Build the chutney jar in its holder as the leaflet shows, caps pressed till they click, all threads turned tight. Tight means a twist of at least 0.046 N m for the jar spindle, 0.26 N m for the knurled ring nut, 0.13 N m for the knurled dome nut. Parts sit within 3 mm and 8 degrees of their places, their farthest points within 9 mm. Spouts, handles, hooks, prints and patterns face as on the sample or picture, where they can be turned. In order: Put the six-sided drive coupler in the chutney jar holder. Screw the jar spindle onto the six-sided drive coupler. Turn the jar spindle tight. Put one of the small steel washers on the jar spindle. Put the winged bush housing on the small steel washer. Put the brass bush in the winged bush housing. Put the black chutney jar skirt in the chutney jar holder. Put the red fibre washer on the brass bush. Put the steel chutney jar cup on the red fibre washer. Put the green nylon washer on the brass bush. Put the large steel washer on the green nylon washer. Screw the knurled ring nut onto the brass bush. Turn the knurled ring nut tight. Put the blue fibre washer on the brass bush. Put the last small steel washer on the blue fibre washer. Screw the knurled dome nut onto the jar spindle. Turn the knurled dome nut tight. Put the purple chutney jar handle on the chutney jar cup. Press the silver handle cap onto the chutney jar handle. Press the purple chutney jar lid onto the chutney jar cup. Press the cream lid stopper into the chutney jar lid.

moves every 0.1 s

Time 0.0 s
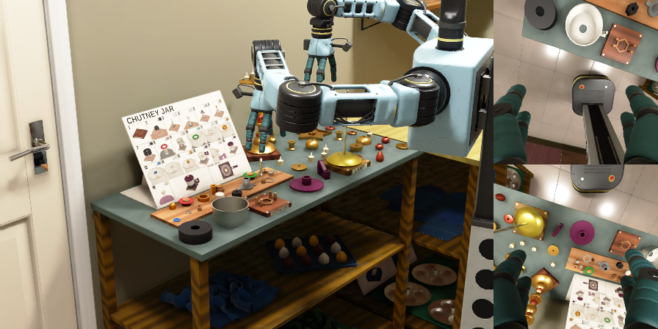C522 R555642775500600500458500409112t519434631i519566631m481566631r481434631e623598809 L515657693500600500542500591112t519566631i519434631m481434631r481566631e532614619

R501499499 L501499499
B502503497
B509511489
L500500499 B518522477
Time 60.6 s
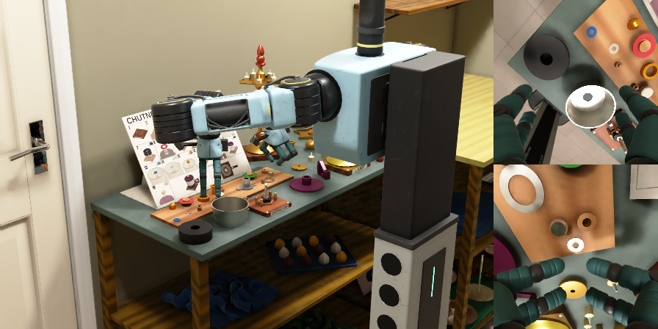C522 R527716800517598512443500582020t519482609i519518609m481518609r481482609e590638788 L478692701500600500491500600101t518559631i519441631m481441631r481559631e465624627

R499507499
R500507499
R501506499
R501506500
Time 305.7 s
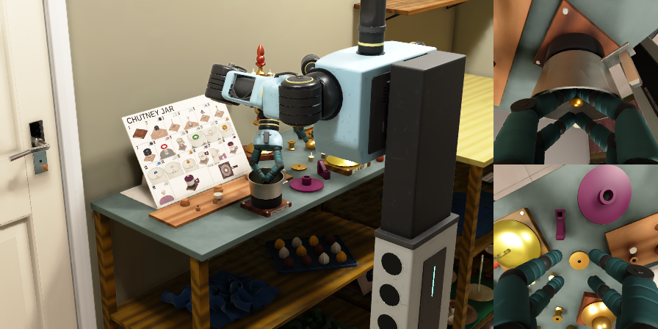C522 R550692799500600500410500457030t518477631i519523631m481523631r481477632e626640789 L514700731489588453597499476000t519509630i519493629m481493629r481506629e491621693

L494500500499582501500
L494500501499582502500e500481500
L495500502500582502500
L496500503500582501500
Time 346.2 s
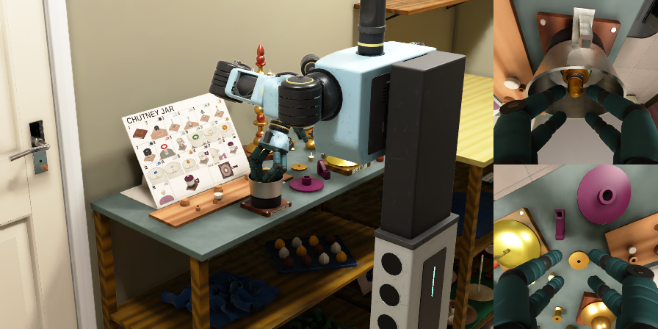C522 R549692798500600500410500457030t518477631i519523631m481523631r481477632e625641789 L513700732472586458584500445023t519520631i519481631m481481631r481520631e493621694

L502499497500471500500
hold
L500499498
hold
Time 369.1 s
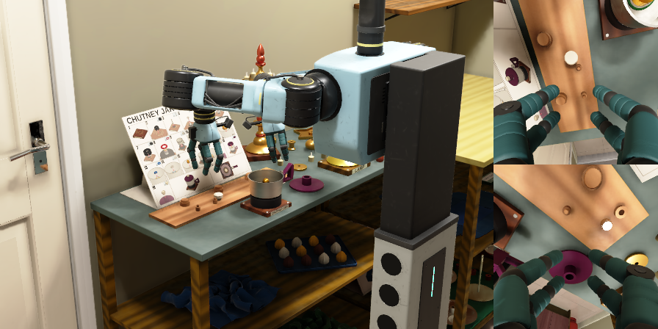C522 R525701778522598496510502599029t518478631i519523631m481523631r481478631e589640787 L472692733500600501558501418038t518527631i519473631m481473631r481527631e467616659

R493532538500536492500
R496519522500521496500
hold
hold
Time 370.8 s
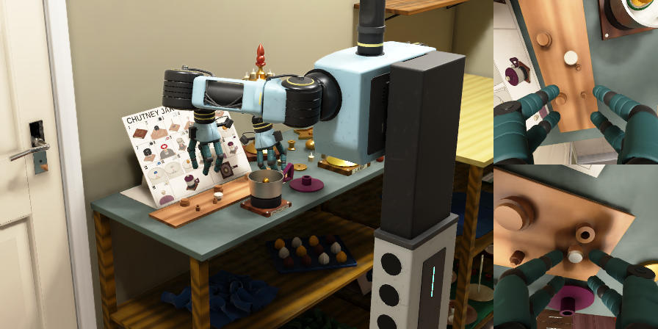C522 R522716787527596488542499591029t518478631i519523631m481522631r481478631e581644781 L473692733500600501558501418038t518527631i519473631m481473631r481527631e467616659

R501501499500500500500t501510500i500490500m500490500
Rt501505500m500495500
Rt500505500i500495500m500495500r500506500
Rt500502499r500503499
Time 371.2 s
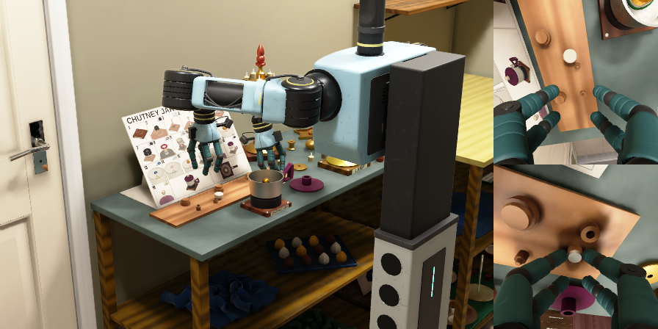C522 R522716787526596488542500591017t518483631i519516631m481515631r481485631e581644781 L472692733500600501558501418038t518527631i519473631m481473631r481527631e467616659

Rt500506498i500494497m500493497r500507497
Rt500510496i500488495m500488495r500511495
R502501500t500510497i500487495m500488495r500512495
Rt500510497i500487495
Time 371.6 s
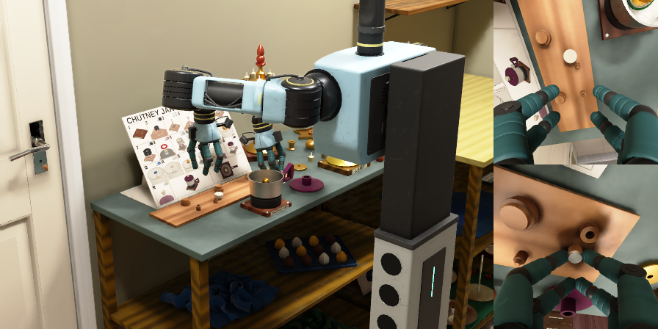C522 R522716787526596488542500591013t518485630i519514630m481506628r481493628e581645781 L472692733500600501558501418038t518527631i519473631m481473631r481527631e467616659

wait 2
R502499500
R502496500
R502493500
R502488499t500506498i500491497m500499500r500501500
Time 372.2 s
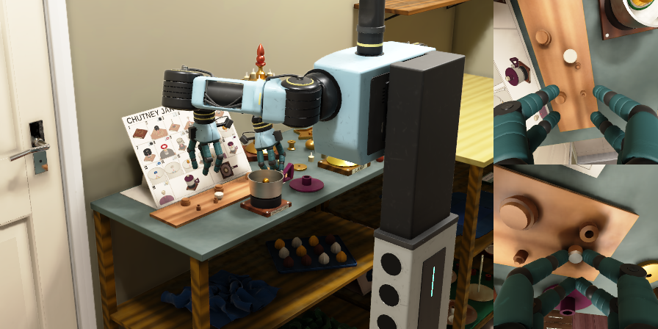C522 R522716787526596488542500591013t518486631i519514630m481506628r481493628e581644781 L472692733500600501558500418038t518527631i519473631m481473631r481527631e467616659

R502479497500503500500t500503499i500494498m500503501r500497501
R501471492500508500500
R502463481500521500500
R503460469500535500500t500504499i500493498m500499500r500500501
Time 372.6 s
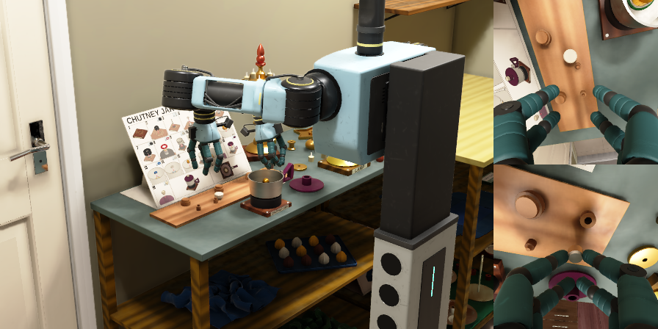C522 R522708785525596486549500587014t518485631i519515631m481508629r481491629e584642783 L472692733500600501558501418038t518527631i519473631m481473631r481527631e467616659

R503459457499549500500t500505498i500492497m500498499r500502499
R503460449499558500500t500507498i500490497m500496499r500504499
R503466446499564500500i500489496m500496499r500505498
R503474445499566500500t500508497i500487495m500495498r500505498
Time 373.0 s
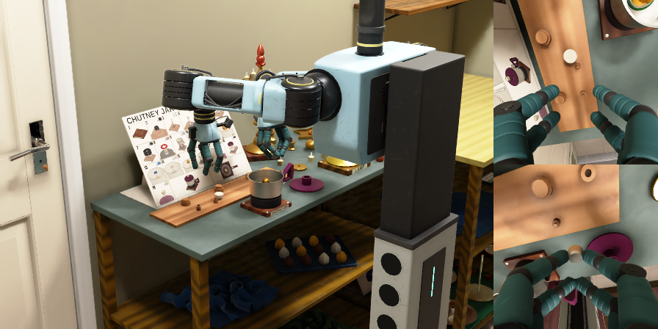C522 R523696771513596475588500547013t518485631i519515631m481506628r481493628e593642787 L472692733500600501558500418038t518527631i519473631m481473631r481527631e467616659

R503484446498567500500t500509497i500485494m500494497r500506497
R502492447498567500500
R502497449498566500500
R502499452498562500500
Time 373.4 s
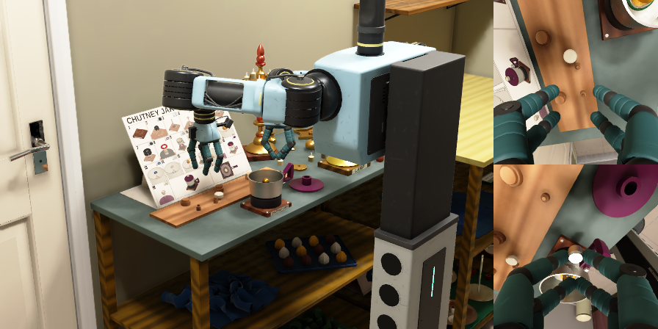C522 R523692754493596473597501476013t518486631i519515631m481506628r481493628e601645788 L473692733500600501558500418038t518527631i519473631m481473631r481527631e467616659

R502499462498550501500
R502499472498536501500
R501499484498521500500
R501499492499510500500
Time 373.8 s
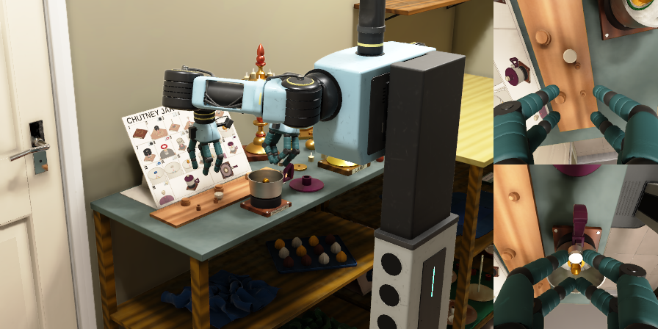C522 R523692744480596479576501435013t518486631i519515631m481506628r481493628e604648787 L473692733500600501558501418038t518527631i519473631m481473631r481527631e467616659

R501500497499504500500t500507498i500488496m500497499r500503499
Rt500504498i499492497m500501500r500499500
R501500499t500503499i499494498m500503501r500497501
Rr500498501
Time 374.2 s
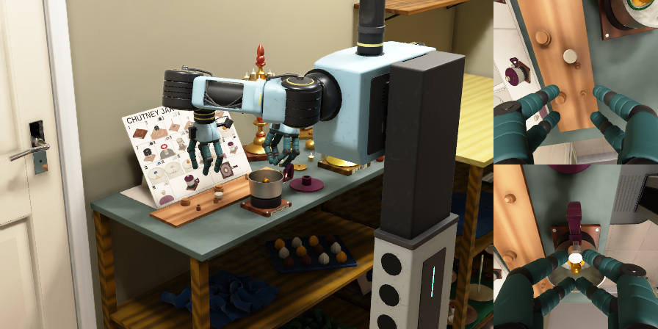C522 R523692744479595478573500432014t518485631i519515631m481507628r481492628e604649787 L472692733500600501558500418038t518527631i519473631m481473631r481527631e467616659

R501501499i499494498
R500503499500500499500i499494498
R500505499
R500506500500500498500
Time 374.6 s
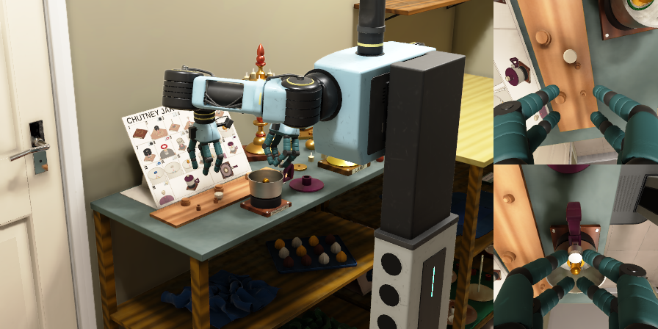C522 R523693744480596478573500432014t518485631i519515631m481508629r481491629e604649786 L472692733500600501558501418038t518527631i519473631m481473631r481527631e467616659

R501506500
R501506499
R501507499
R500507499
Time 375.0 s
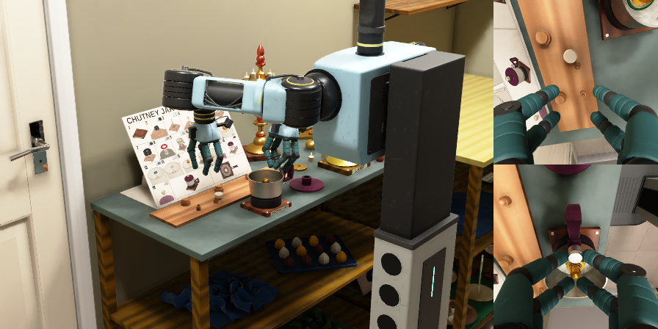C522 R523695744481596478573499432014t518485631i519515631m481508629r481491629e604650786 L472692733500600501558501418038t518527631i519473631m481473631r481527631e467616659

R500507499
R501507499
R501506499
hold
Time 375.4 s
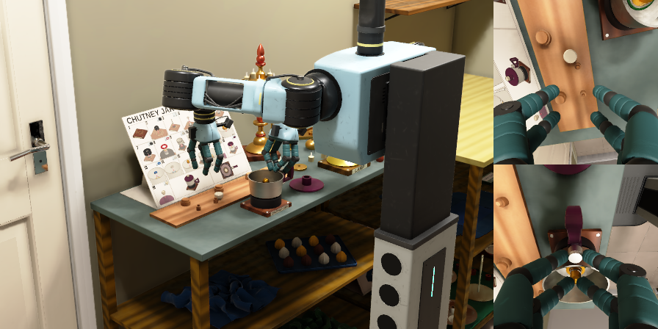C522 R523697744481596478573499432014t518485631i519515631m481508629r481491629e604650786 L472692733500600501558501418038t518527631i519473631m481473631r481527631e467616659

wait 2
Rt500503499i499495498
Rt500501500i500498500
R501499499t500499500i500501500m500501500r500499500
Rt500497500i500503500m500504500r500496500
Rt500495500i500505500m500505500r500495500
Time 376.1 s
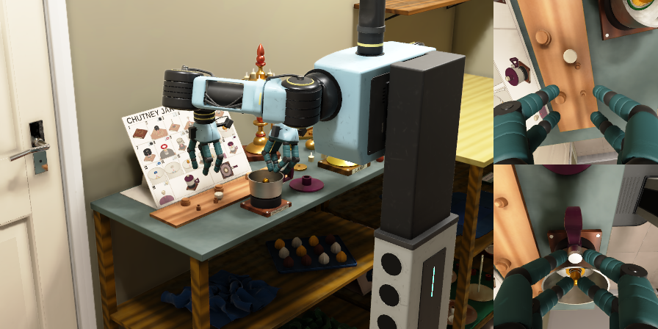C522 R523698744481596478573499432018t518482631i519517631m481510629r481489629e604650786 L472692733500600501558501418038t518527631i519473631m481473631r481527631e467616659

hold
Rt500498500m500506501r500494501
Rm500506502r500494502
R501499500m500506502
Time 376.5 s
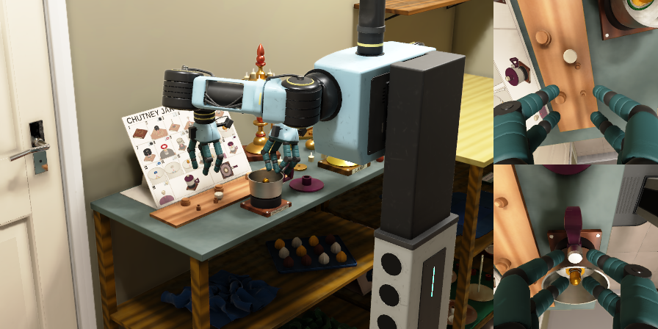C522 R523698744481596478573499432025t518479631i519520631m481517630r481483630e604650786 L472692733500600501558501418038t518527631i519473631m481473631r481527631e467616659

R501496500r500496501
R502492501m500503501
R503488502
R503487502t500505500i500495500m500496500r500505500
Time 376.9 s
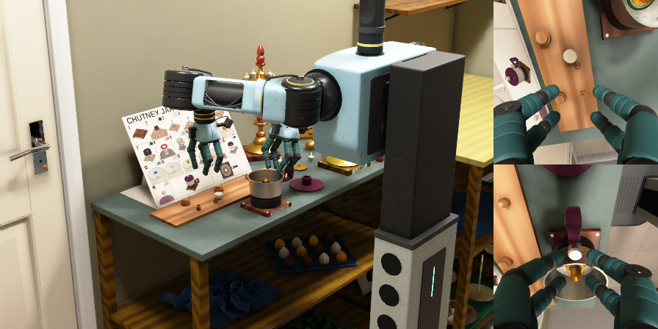C522 R524695744481596478573499432025t518480631i519520631m481520631r481480631e604650786 L472692733500600501558501418038t518527631i519473631m481473631r481527631e467616659

R503490501r500505500
R502494501t500505500i500495500m500495500
R501497500t500505500i500495500m500495500r500505500
Rt500505500i500495500m500496500r500505500
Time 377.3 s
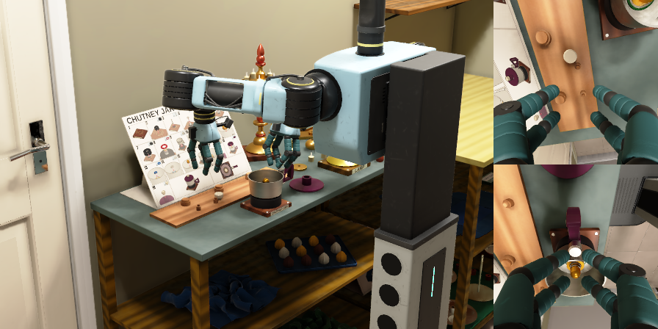C522 R524693745481596478573499432012t518486631i519514631m481514631r481486631e604649787 L472692733500600501558501418038t518527631i519473631m481473631r481527631e467616659

Rt500505500i500495500m500495500r500505500
Rt500505500i500495500m500495500r500505500
Rt500505500i500495500m500495500r500505500
Rt500505500i500495500m500495500r500505500
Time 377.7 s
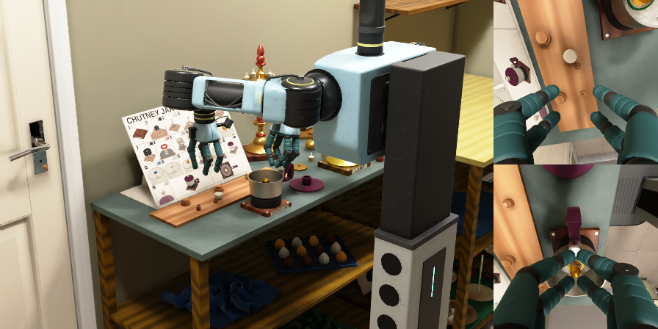C522 R524693745481596478573499432000t518493631i519508631m481508631r481492631e604649787 L472692733500600501558501418038t518527631i519473631m481473631r481527631e467616659

Rt500504500i500495500m500495500r500505500
Rt500503499i500496499m500497499r500503499
R500501499t500504498i500493497m500494498r500506498
R500503498t500505498
R499505497
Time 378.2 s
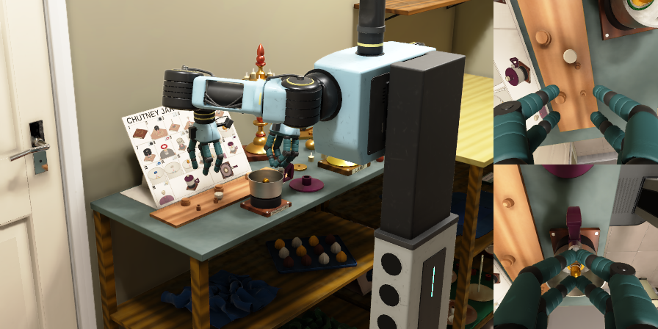C522 R524694744481596478573499432000t518494631i519507631m481506631r481494631e604649786 L472692733500600501558501418038t518527631i519473631m481473631r481527631e467616659

R498506497
R498507497
R498509496t500507496i500487494m500489494r500511494
R497511495t500505498i500490496m500492496r500509496
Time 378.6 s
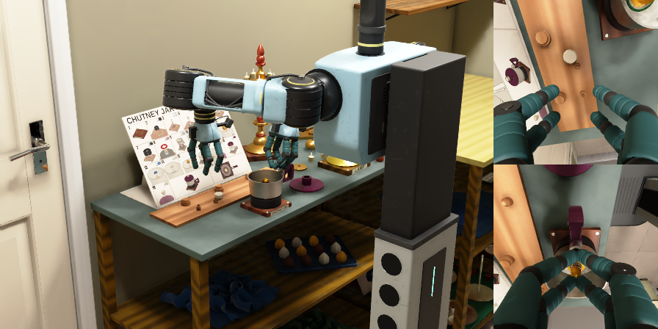C522 R524695744481596479573499432000t518495631i519507631m481506631r481494631e603649786 L473692733500600501558501418038t518527631i519473631m481473631r481527631e467616659

R497513495m500492496
R496514494
R496515494
hold
